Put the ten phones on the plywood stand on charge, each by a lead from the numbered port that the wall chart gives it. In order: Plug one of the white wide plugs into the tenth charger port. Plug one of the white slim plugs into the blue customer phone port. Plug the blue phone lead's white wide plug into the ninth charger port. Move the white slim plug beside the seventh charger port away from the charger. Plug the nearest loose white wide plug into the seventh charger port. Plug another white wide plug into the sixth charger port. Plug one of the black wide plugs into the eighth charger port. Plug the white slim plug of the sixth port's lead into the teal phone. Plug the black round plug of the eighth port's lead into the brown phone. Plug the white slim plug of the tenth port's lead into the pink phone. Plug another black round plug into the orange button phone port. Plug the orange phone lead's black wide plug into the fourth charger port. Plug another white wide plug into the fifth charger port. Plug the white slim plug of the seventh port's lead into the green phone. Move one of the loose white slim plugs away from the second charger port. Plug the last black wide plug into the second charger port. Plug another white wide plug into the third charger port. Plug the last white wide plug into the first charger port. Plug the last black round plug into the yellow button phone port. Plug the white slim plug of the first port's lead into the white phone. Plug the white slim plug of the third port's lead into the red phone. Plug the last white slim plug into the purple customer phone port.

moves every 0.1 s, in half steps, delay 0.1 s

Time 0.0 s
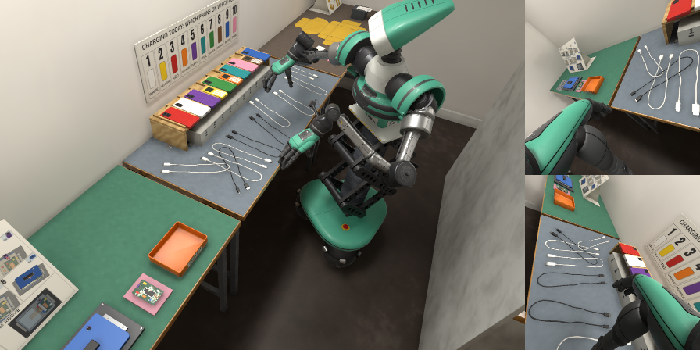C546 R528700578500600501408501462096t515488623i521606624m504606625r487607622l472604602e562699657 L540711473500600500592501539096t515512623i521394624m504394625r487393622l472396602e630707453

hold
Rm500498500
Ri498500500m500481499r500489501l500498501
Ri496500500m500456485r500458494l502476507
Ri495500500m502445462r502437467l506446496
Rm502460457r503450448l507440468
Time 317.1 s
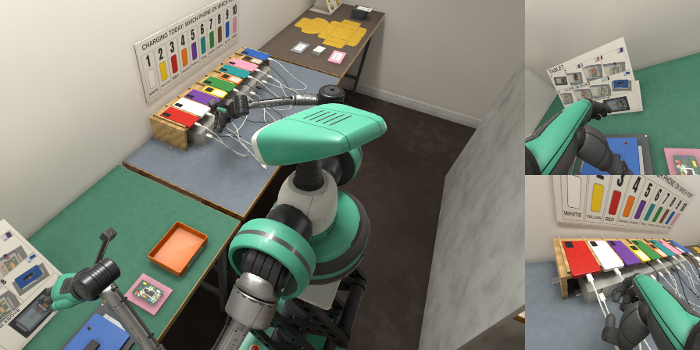C546 R464722526468595492468497595011t517529607i517566608m506543574r490540566l479539559e573672511 L401706336500598517600500497096t515512623i521394624m504394625r487393622l472396602e479711287

R554520485496442501500
R554528486496442501500
R554534486496440501500
R554534486496442501500
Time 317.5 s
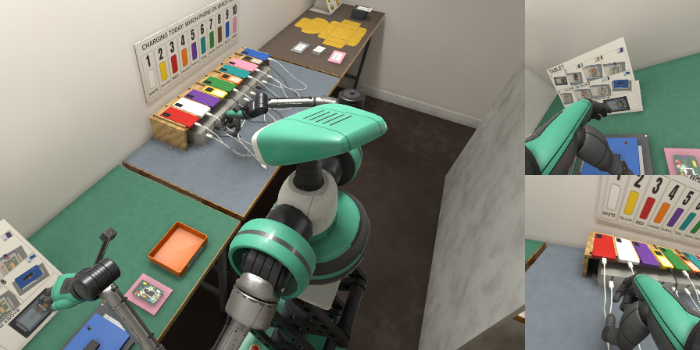C546 R476726522474594478431498572011t517529607i517566608m506543574r490540566l479539560e590672506 L401706336500598517600500497096t515512623i521394624m504394625r487393622l472396602e479711287

R555536488496442501500
R555536488494442501500
R554536486494442501500
R554534486496440499500
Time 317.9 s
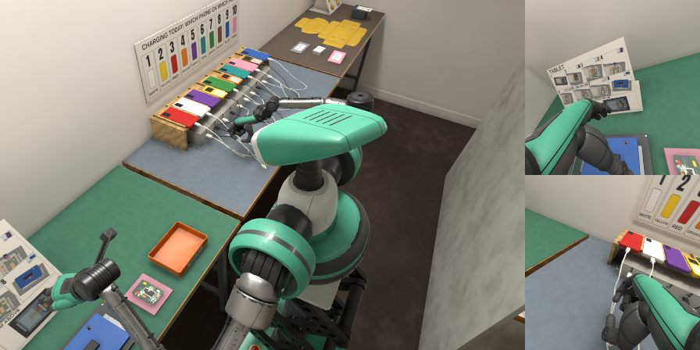C546 R488733518486593466407499536011t517529607i517566608m506543574r490540566l479539560e596671502 L401706336500598517600500497096t515512623i521394624m504394625r487393622l472396602e479711287

R554534485496440499500
R553534483496440499500
R554536485495440497500
R554536485495442497500
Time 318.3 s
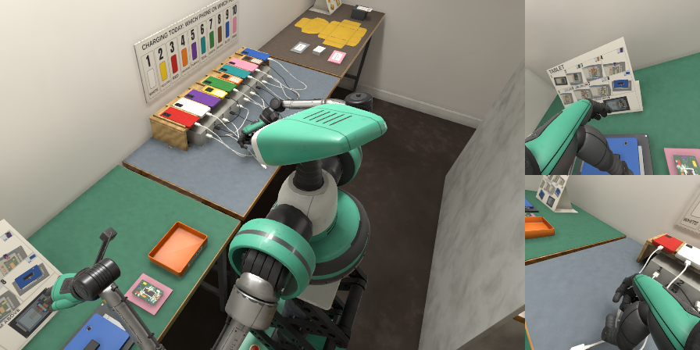C546 R500741514502592461400499493011t517529607i517566608m506543574r490540566l479539560e595672503 L401705336500598517600501497096t515512623i521394624m504394625r487393622l472396602e479711287

R553536483495444497500
R549532484497448497500
R540524488499460496500
R529516491499474496500
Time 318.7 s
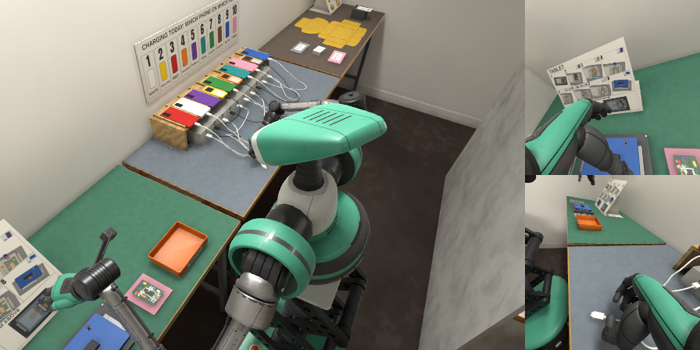C546 R512748510518591463412499453011t517529607i517566608m506543574r490540566l479539560e590673505 L401705336500598517600501497096t515512623i521394624m504394625r487393622l472396602e479711287

R514508497500486498500
hold
hold
hold
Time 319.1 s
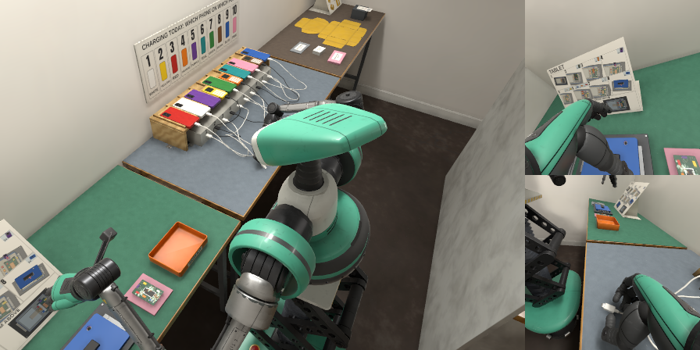C546 R516750509524591466418500442011t517529607i517566608m506543574r490540566l479539560e589674506 L401705336500598517600501497096t515512623i521394624m504394625r487393622l472396602e479711287

R499504496t500501499i500498499
R497508495t501504498i501496498m500500498r500500498l500501498
R494514493t500501500i500499500m500500501r500499500l500501500
R492518494m500500501r500500501
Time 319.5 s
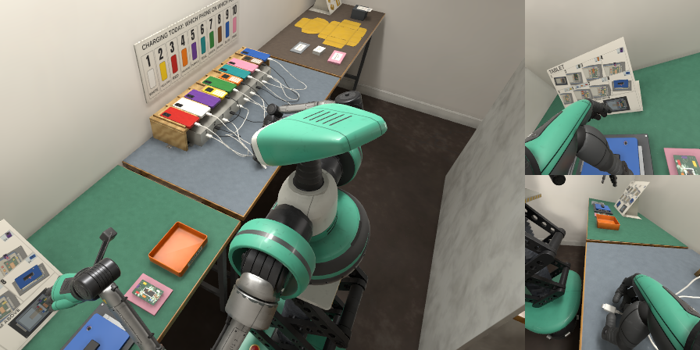C546 R516751509524591466418500442008t517531606i518563607m506543573r490540565l478539559e588674506 L401705336500598517600501497096t515512623i521394624m504394625r487393622l472396602e479711287

R492520494l500500501
R495522495500502500500t500499500
R497520497
R500516500500500500500
